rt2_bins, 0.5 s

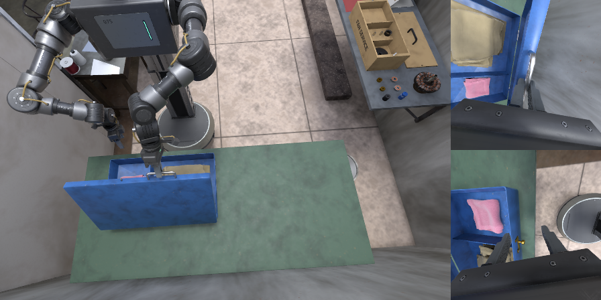R 447 -203 183, 25 -3 -97, -95 -19 -24, 63. L 718 100 461, 58 -2 -82, 82 -1 58, 10. Base. Camera 952 371 1333, -34 0 -94, 7 100 -3

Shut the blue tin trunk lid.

0 126 145 116 101 116 197 170 76 129 95 129 124 129 239 128 128 128
